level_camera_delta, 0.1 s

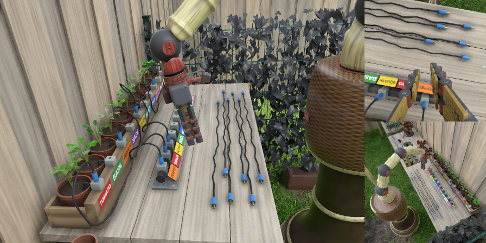R 1 433 757, 20 98 2, 11 0 -99, 22. Base. Camera 579, -3 45 89, 100 7 0

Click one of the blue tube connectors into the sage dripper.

R511519450497456509500 B500500500
